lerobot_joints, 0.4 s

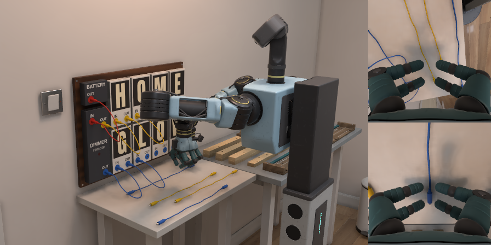R joints 87 14 -114 78 92 -65 65, 489 -41 18, 0 0 -100, 100 -1 0, 18, tips 19 -17 109, 19 17 109, -19 17 109, -19 -17 109. L joints 109 60 -123 137 84 -73 56, 331 193 113, 1 1 -100, -94 33 -1, 18, tips 19 17 109, 19 -17 109, -19 -17 109, -19 17 109. Torso joints 703. Base. Camera -667 1423 741, 61 -75 -27, -78 -63 1
{"right_j1.pos": 87.0, "right_j2.pos": 14.3, "right_j3.pos": -113.8, "right_j4.pos": 78.4, "right_j5.pos": 91.9, "right_j6.pos": -65.4, "right_j7.pos": 64.9, "right_grip.pos": 16, "right_thumb_x.pos": 18.6, "right_thumb_y.pos": -17.2, "right_thumb_z.pos": 109.3, "right_index_x.pos": 18.6, "right_index_y.pos": 16.6, "right_index_z.pos": 108.7, "right_middle_x.pos": -18.6, "right_middle_y.pos": 16.7, "right_middle_z.pos": 108.8, "right_ring_x.pos": -18.6, "right_ring_y.pos": -16.9, "right_ring_z.pos": 108.7, "left_j1.pos": 109.2, "left_j2.pos": 60.0, "left_j3.pos": -122.5, "left_j4.pos": 137.1, "left_j5.pos": 83.9, "left_j6.pos": -72.8, "left_j7.pos": 56.3, "left_grip.pos": 16, "left_thumb_x.pos": 18.6, "left_thumb_y.pos": 17.2, "left_thumb_z.pos": 109.2, "left_index_x.pos": 18.6, "left_index_y.pos": -16.9, "left_index_z.pos": 108.7, "left_middle_x.pos": -18.6, "left_middle_y.pos": -16.8, "left_middle_z.pos": 108.8, "left_ring_x.pos": -18.6, "left_ring_y.pos": 17.2, "left_ring_z.pos": 109.0, "t1.pos": 703.2, "forward.pos": 0.0, "left.pos": 0.0, "turn_left.pos": 0.0}

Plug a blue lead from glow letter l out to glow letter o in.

{"right_j1.pos": 83.2, "right_j2.pos": 12.4, "right_j3.pos": -114.6, "right_j4.pos": 74.4, "right_j5.pos": 90.2, "right_j6.pos": -63.1, "right_j7.pos": 63.5, "right_grip.pos": 16, "right_thumb_x.pos": 18.6, "right_thumb_y.pos": -16.9, "right_thumb_z.pos": 108.6, "right_index_x.pos": 18.6, "right_index_y.pos": 16.9, "right_index_z.pos": 108.8, "right_middle_x.pos": -18.6, "right_middle_y.pos": 17.0, "right_middle_z.pos": 108.9, "right_ring_x.pos": -18.6, "right_ring_y.pos": -16.9, "right_ring_z.pos": 108.9, "left_j1.pos": 109.2, "left_j2.pos": 60.0, "left_j3.pos": -122.6, "left_j4.pos": 137.1, "left_j5.pos": 83.9, "left_j6.pos": -72.8, "left_j7.pos": 56.3, "left_grip.pos": 16, "left_thumb_x.pos": 18.6, "left_thumb_y.pos": 16.8, "left_thumb_z.pos": 109.4, "left_index_x.pos": 18.6, "left_index_y.pos": -17.1, "left_index_z.pos": 108.9, "left_middle_x.pos": -18.6, "left_middle_y.pos": -17.1, "left_middle_z.pos": 109.0, "left_ring_x.pos": -18.6, "left_ring_y.pos": 17.4, "left_ring_z.pos": 109.2, "t1.pos": 703.2, "forward.pos": 0.0, "left.pos": 0.0, "turn_left.pos": 0.0}
